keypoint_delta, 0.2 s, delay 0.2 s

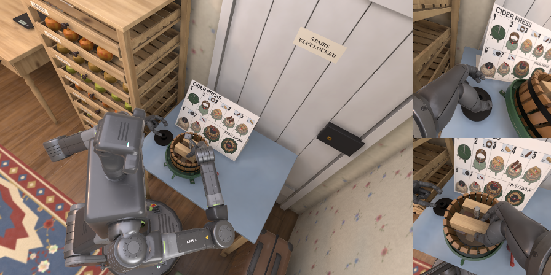R 57 1059 595, -48 87 9, 53 21 82, 16, tips 15 26 124, 15 69 125, 7 45 63, -10 43 56, -22 42 51. L -100 1139 779, 78 57 -26, -31 0 -95, 57, tips 14 -11 125, 24 -83 126, 6 -83 126, -10 -41 66, -22 -39 59. Base. Camera 1225, 11 83 54, 99 -13 0

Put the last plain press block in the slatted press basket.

R504514498503501517487494491t502522494i503478493m500500500r500500500l500500500 L500500500499500496501500504t500500500i500500500m500500500r500500500l500500500 B500500500
